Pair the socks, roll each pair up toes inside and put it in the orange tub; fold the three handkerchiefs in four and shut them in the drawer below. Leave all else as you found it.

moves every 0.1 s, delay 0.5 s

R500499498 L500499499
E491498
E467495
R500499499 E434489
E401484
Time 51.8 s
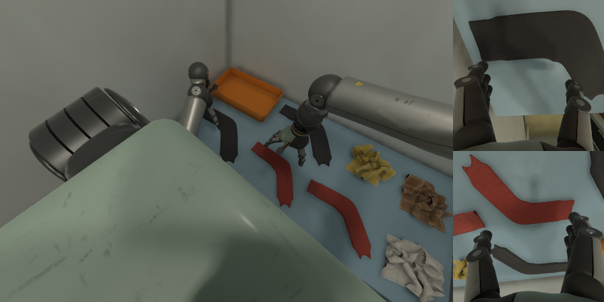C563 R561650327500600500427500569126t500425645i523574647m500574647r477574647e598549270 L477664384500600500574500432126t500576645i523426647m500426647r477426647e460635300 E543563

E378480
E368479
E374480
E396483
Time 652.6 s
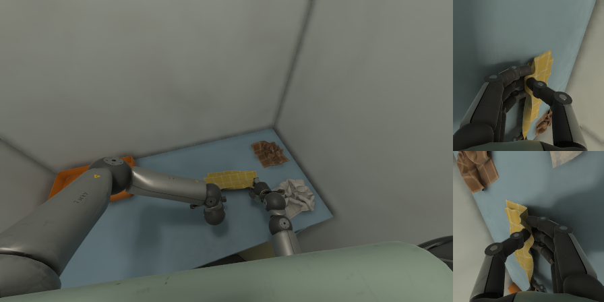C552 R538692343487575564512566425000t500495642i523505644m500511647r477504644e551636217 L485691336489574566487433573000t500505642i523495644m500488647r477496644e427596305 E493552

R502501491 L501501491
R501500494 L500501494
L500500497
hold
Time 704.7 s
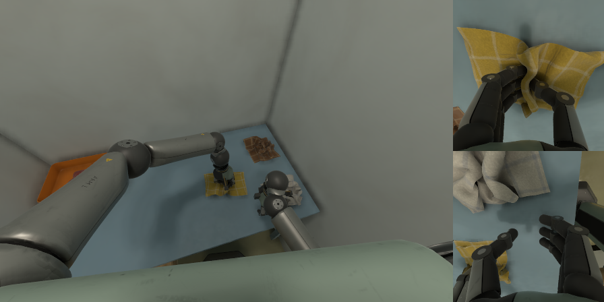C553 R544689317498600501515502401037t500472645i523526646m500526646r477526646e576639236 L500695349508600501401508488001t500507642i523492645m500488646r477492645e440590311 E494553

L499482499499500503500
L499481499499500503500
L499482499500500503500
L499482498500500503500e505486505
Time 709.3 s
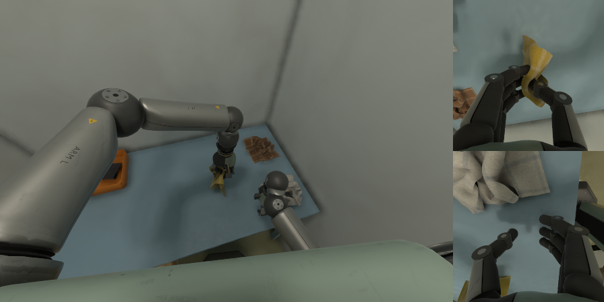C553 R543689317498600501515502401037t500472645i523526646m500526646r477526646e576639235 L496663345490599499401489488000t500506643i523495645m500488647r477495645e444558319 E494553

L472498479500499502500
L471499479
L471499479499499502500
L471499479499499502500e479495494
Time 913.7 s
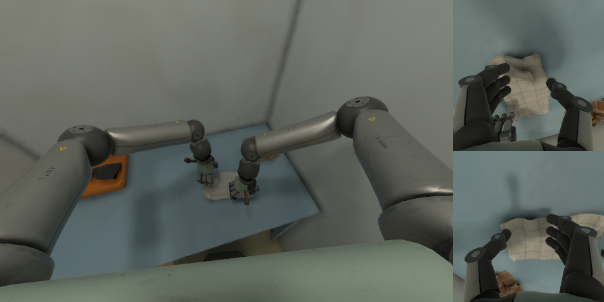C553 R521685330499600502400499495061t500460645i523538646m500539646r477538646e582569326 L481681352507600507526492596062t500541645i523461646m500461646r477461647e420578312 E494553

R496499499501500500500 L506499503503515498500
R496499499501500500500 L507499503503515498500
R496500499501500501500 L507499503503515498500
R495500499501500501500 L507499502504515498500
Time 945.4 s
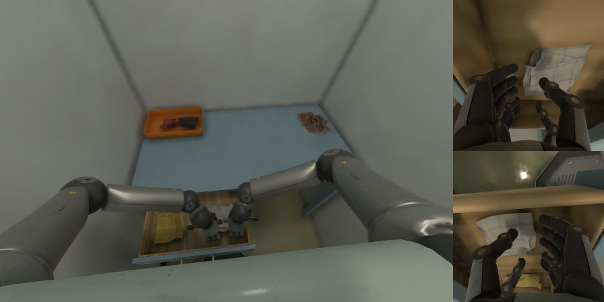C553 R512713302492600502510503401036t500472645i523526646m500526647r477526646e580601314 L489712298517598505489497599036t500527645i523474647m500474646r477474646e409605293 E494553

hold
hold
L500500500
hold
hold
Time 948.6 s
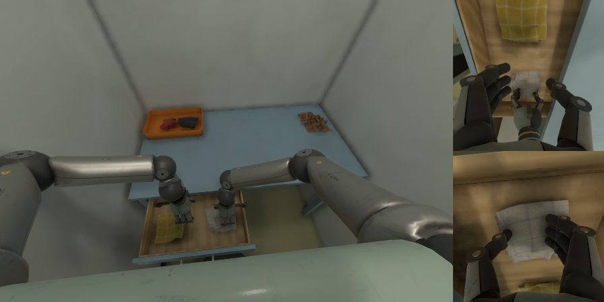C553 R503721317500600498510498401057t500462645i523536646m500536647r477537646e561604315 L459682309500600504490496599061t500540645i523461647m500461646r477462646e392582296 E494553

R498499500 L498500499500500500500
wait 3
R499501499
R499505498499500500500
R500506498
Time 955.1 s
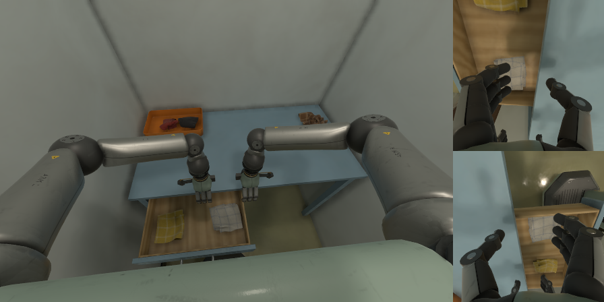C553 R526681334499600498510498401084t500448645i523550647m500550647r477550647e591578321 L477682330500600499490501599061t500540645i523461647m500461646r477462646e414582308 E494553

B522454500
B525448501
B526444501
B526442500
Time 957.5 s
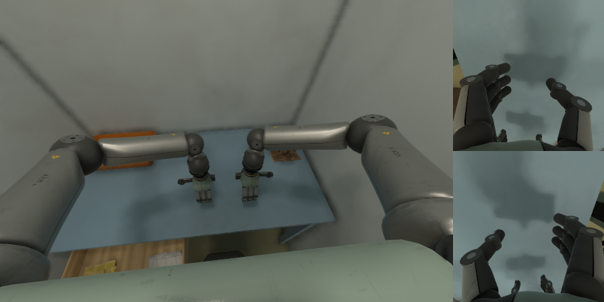C553 R526681334499600498510498401084t500448645i523550647m500550647r477550647e591578318 L477682331500600499490501599061t500540645i523461647m500461646r477462646e414582305 E494553

hold
hold
hold
hold
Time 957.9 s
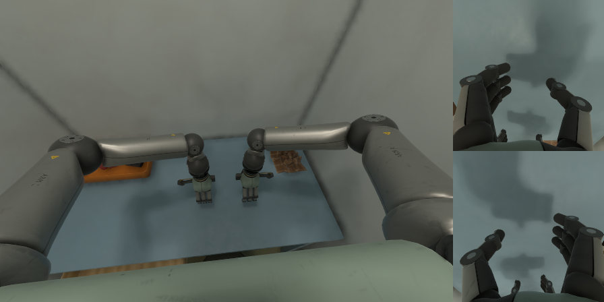C553 R526681333499600498510498401084t500448645i523550647m500550647r477550647e592578320 L477682329500600499490501599061t500540645i523461647m500461646r477462646e414582307 E494553

hold
hold
hold
hold
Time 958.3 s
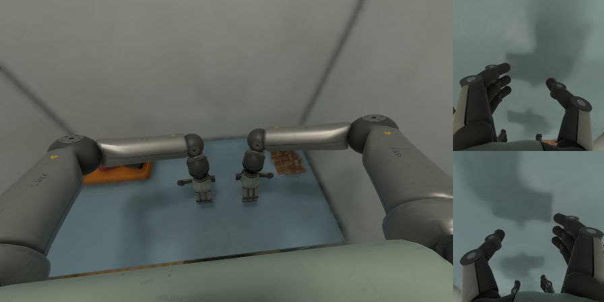C553 R526681333499600498510498401084t500448645i523550647m500550647r477550647e592578321 L477682330500600500490500599061t500540645i523461647m500461646r477462646e413582308 E494553

hold
R500498508t500498500i500502500m500502500r500502500 L498499499
R501498519t500494500i500506500m500506500r500506500 L495499499501500500500
R503497528 L492499499
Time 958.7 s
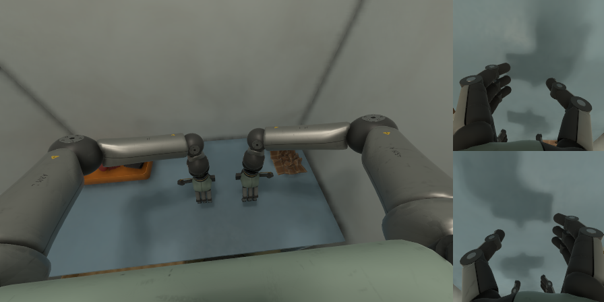C553 R526681334499600498510498401084t500448645i523550647m500550647r477550647e591578321 L477682330500600500490500599061t500540645i523461647m500461646r477462646e414582307 E494553

R505496534501500500500 L490499498502500500500
R507496537 L488499498502500500500
R509496537 L487499497502500500500
R512497535 L486499498502500500500
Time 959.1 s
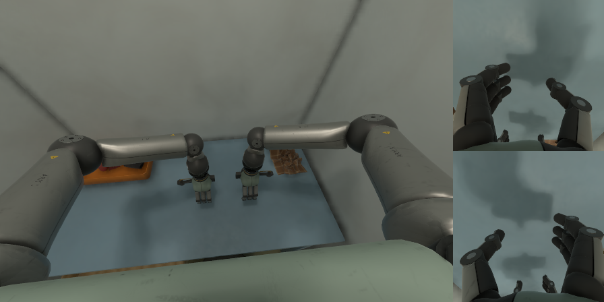C553 R526680337499600498510498401085t500448645i523551647m500551647r477551647e591578322 L476682330500600500490500599061t500540645i523461647m500461646r477462646e413582308 E494553

R514497533501500501500 L485499498502500500500
R515498529 L484499497502500500500
R517498525502500500500 L483499497503501501500
R520499521 L483500497503501501500
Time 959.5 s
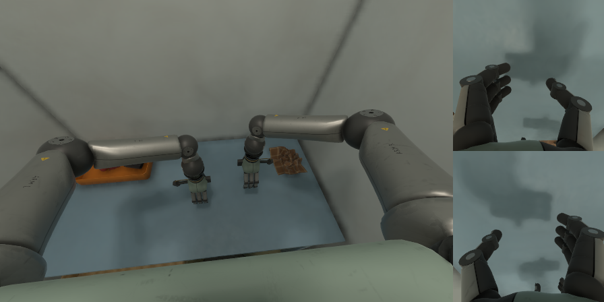C553 R529679352499600499510499401095t500443645i523555647m500555647r477555647e589575323 L472682330500600503490497599061t500540645i523461647m500461646r477462646e409582306 E494553

R524499519 L483500497502500501500
R530500517500500500500 L481499497502500501500
R535501515499500500500 L480499497503500501500
R538501513 L479499497503500501500
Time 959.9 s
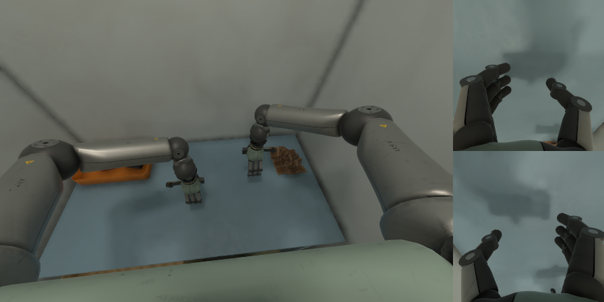C553 R535679366498600499510499401095t500443645i523555647m500555647r477555647e587574324 L465682329500600506490494599061t500540645i523461647m500461646r477462646e403581303 E494553

R540502511 L478499497503500501500
R539503509 L478499497
R536505507 L478500496502500501500
R531509505500501499500 L480501496503500501500
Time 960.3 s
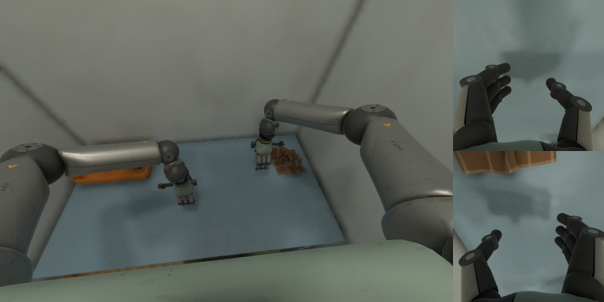C553 R545679374498600500510500401095t500443645i523555647m500555647r477555647e588572324 L458682328498600509491491599061t500540645i523461647m500461646r477462646e396580300 E494553

R524512503 L482501497503500501500
R518510501500500499500 L486500498502500501500
R513508500 L490500498
R506504499500500499500 L495500498
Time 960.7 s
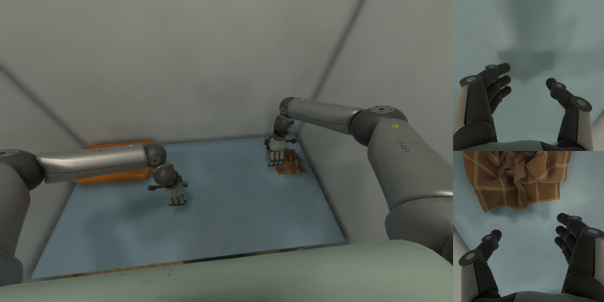C553 R562680380498600499510499401095t500443645i523555647m500555647r477555647e592572322 L449682328497599513491487599061t500540645i523461647m500461646r477462646e389579294 E494553

hold
hold
hold
hold
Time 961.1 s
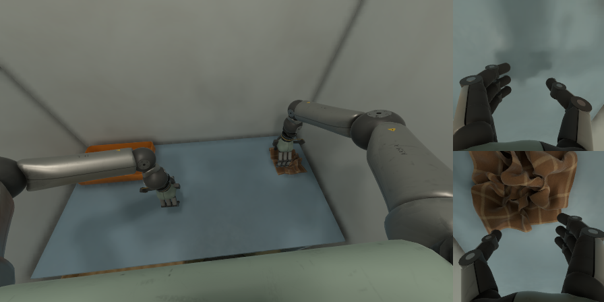C553 R574685382499600498510498400095t500443645i523555647m500555647r477555647e593575322 L441682327495599517491483598061t500540645i523461647m500461646r477462646e383578289 E494553

hold
R501499499
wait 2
R500499498
hold
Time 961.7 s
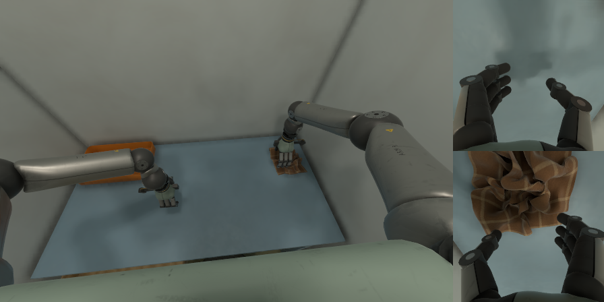C553 R575686382500600498510498400095t500443645i523555647m500555647r477555647e592575322 L440682326495598517491483598061t500540645i523461647m500461646r477462646e382578288 E494553

hold
R498500499500502501500
R496501499500504501500
R494503499500505501500
R493505500500507502500
R493506500500509503500
R495507499500508503500
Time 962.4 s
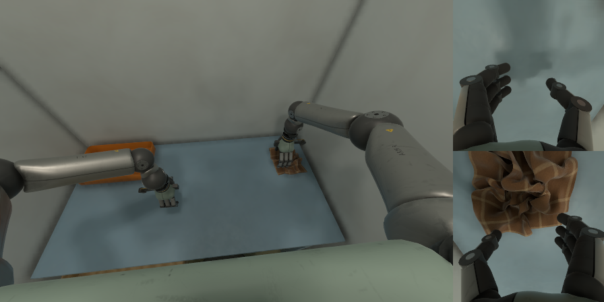C553 R575686382500600498510498400095t500443645i523555647m500555647r477555647e592575322 L440682327495598517491483598061t500540645i523461647m500461646r477462646e382578288 E494553

R498508499500506502500
R499508499500503501500
R499508498
R499508498
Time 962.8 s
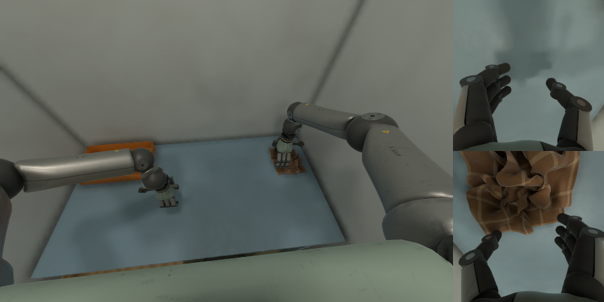C553 R573688382498600498502498400095t500443645i523555647m500555647r477555647e591577322 L440682327495598517491483598061t500540645i523461647m500461646r477462646e382578288 E494553

R500506499
R501503499
R500501498
hold
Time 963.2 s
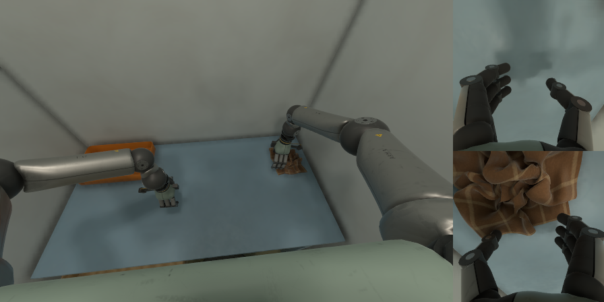C553 R572692382495600498493497400095t500443645i523555647m500555647r477555647e588580321 L440682327495598517491483598061t500540645i523461647m500461646r477462646e382578288 E494553

hold
hold
R500499498500501500500
R500500498
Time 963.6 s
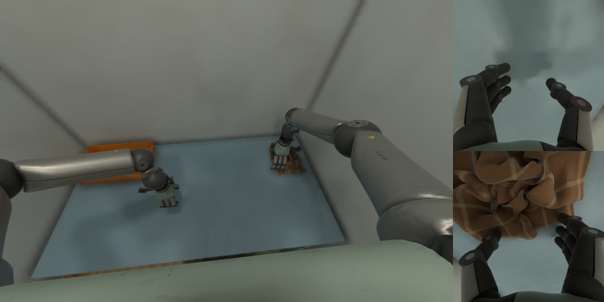C553 R572695383495600498493498400095t500443645i523555647m500555647r477555647e586583321 L440682326495598517491483598061t500540645i523461647m500461646r477462646e382578288 E494553

R500501498500501500500
R500501498
hold
R500500498t500501500
hold
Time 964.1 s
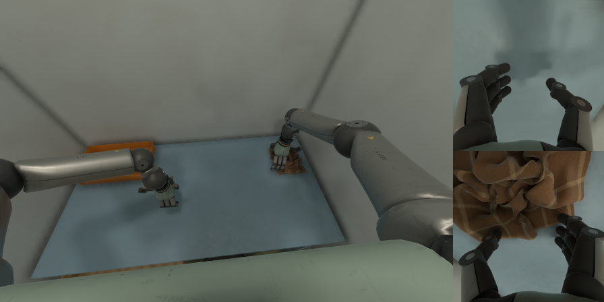C553 R572695383495600498492498400095t500443645i523555647m500555647r477555647e586583321 L440682326495598517491483598061t500540645i523461647m500461646r477462646e382578288 E494553

hold
R497500497
R493500495
R489500493
R486500492
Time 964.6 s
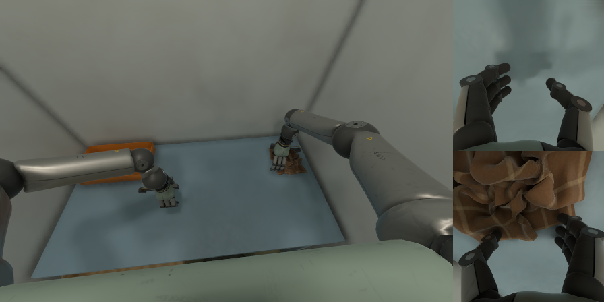C553 R572696383495600498491498400095t500443645i523555647m500555647r477555647e585583321 L440682327495598517491483598061t500540645i523461647m500461646r477462646e382578288 E494553

R484499491
R482499491
R480499490t500501501
R478499490
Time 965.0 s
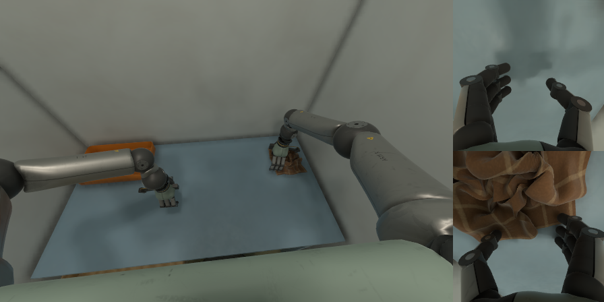C553 R570696382495600499491498400095t500443645i523555647m500555647r477555647e586583321 L440682327495598517491483598061t500540645i523461647m500461646r477462646e382578288 E494553

R477499489
R474499488
R473499488
R472499488
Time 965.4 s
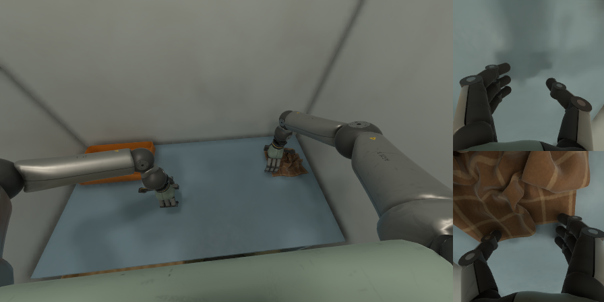C553 R562696379495600498491498400095t500443645i523555647m500555647r477555647e587583321 L440682327495598517491483598061t500540645i523461647m500461646r477462646e382578288 E494553

R471499488
R469499487
R469500487
R467500486
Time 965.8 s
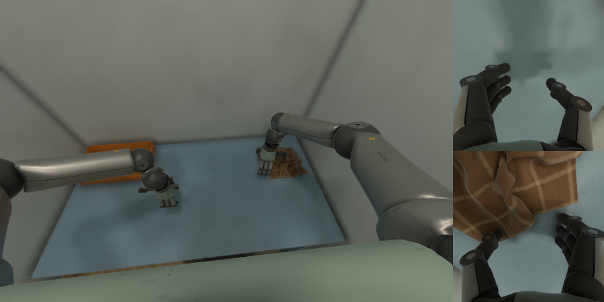C553 R553696376495600498491498400095t500443645i523555647m500555647r477555647e586584321 L440682327495598517491483598061t500540645i523461647m500461646r477462646e382578288 E494553

R468500486
R467500486t500500499
R467499486
R467498487
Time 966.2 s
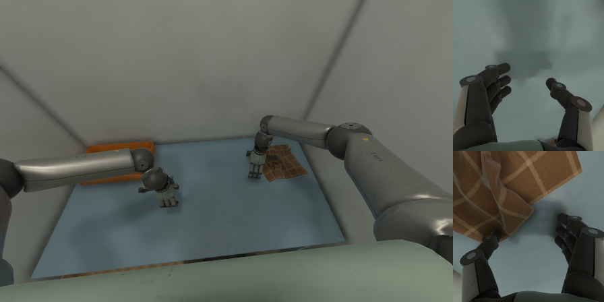C553 R538696370495600498491498400094t500444645i523555647m500555647r477555647e583585322 L440682327495598517491483598061t500540645i523461647m500461646r477462646e382578288 E494553

R468498487
R468499486
R468500486
R469500487
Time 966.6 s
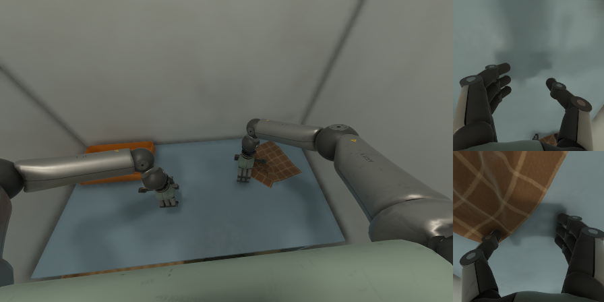C553 R523696364494600498491498400094t500443645i523555647m500555647r477555647e576587322 L440682327495598517491483598061t500540645i523461647m500461646r477462646e382578288 E494553

R470500488
R471500489
R472500488
R473500488t500500501
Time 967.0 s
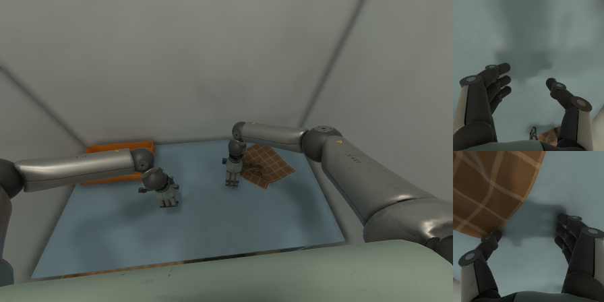C553 R511696359494600498491498400094t500444645i523555647m500555647r477555647e568589323 L440682327495598517491483598061t500540645i523461647m500461646r477462646e382578288 E494553

R475500489
R477500490
R478500490
R480499491
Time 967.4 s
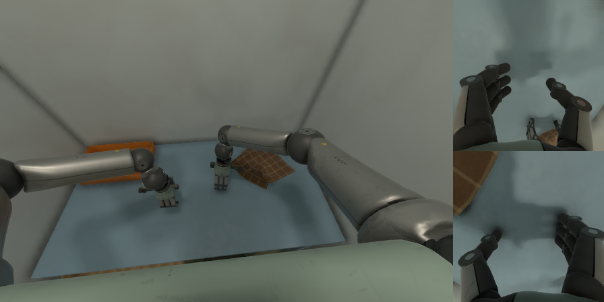C553 R495696354494600498491498400094t500443644i523555647m500555647r477555647e557591322 L440682327495598517491483598061t500540645i523461647m500461646r477462646e383578288 E494553

R483499492t500502500
R485499493t500502500
R487499493t500502500
R489499494t500502500
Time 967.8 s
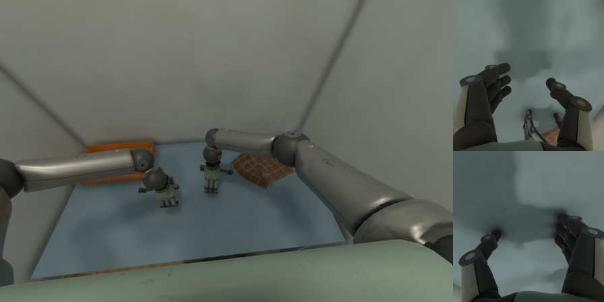C553 R484696350495600498491498400096t500442645i523555647m500555647r477555647e548592321 L440682327495598517491483598061t500540645i523461647m500461646r477462646e383578288 E494553

R492499496
R497500498
hold
hold
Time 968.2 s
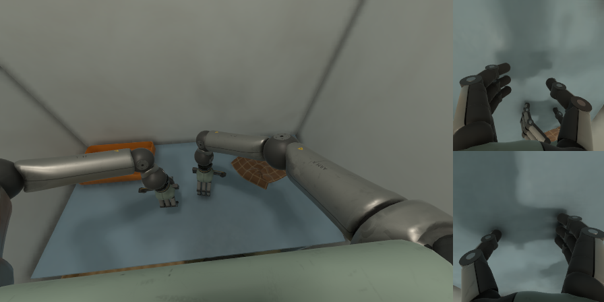C553 R476696347494600498491498400095t500443645i523555647m500555647r477555647e541592319 L440682327495598517491483598061t500540645i523461647m500461646r477462646e383578288 E494553

R503491499t500503500i500496500m500497500r500497500 L503499505502502500500t500496500i500503500m500503500r500503500e503497504
R505482499500500500500t500506500i500493500m500493500r500493500 L505498512504504499500t500493500i500507500m500507500r500507500
R508478499t500509500i500490500m500490500r500490500 L508497517505507498500t500490500i500510500m500510500r500510500
R511479498501502499500t500510500i500489500m500489500r500489500 L511498520506509498500t500497499i500502500m500502500r500502500
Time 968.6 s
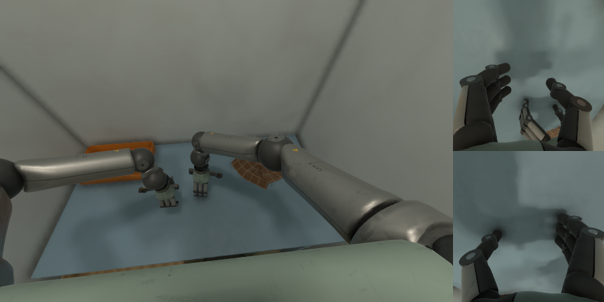C553 R473696346495600498491498400094t500444645i523555647m500555647r477555647e537592318 L440682327495598517491483598061t500540645i523461647m500461646r477462646e383578288 E494553

R517483499503504498500i500488500m500488500r500488500 L516498521505511499500t500499500i500501500m500501500r500501500
R525489501504506498500t500506500i500488500m500488500r500488500 L520498520504513499500t500498500i500502500m500502500r500502500
R534492504505507498500t500505500i500488500m500488500r500488500 L524498521504514499500i500502500m500501500r500501500
R539494505505507498500t500506500i500489500m500488500r500488500 L526498520504514499500t500493499i500504500m500504500r500503500
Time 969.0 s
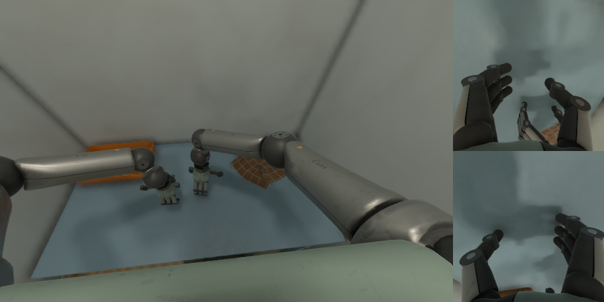C553 R474691346494600499491498400087t500447645i523551647m500551647r477551647e539591319 L441682330497598521495479598054t500537645i523465647m500465647r477465646e383577289 E494553

R543495505505507497500t500508500i500495500m500495500r500495500 L529498518503513499500t500498500i500502500m500502500
R545495506505507497500t500510500i500495500m500495500r500495500 L531498516503513499500t500497500
R545496506505507498500t500511500e533487504 L531499516504513499500t500493498i500504499m500504499r500505499
R545497505505507497500t500502500m500496500r500497500e532485503 L531499516504513499500t500499500i500501500m500501500r500501500
